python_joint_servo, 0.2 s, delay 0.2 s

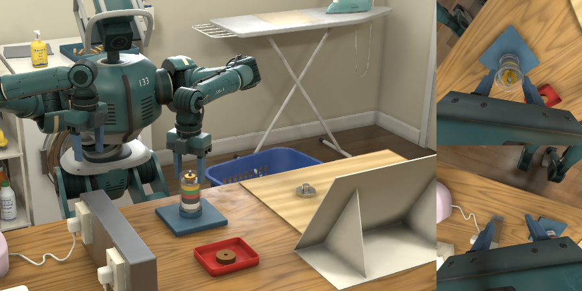R joints 121 47 -94 107 -65 102 -149, 401 -198 206, 0 -1 -100, -50 87 -1, 66. L joints 110 14 -101 76 110 -90 4, 502 38 132, 0 0 -100, 82 57 0, 57. Torso joints 257. Base. Camera 2027 -637 902, -83 41 -38, 45 89 0
right.servo_j([2.107, 0.829, -1.645, 1.861, -1.132, 1.777, -2.598])
right.gripper.move(0.066)
left.servo_j([1.924, 0.251, -1.755, 1.330, 1.926, -1.572, 0.078])
left.gripper.move(0.057)
torso.move(0.257)
base.move(0.000, 0.000, 0.000)

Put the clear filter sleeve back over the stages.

right.servo_j([2.105, 0.828, -1.646, 1.857, -1.133, 1.777, -2.602])
left.servo_j([1.910, 0.248, -1.758, 1.328, 1.918, -1.561, 0.075])
left.gripper.move(0.053)
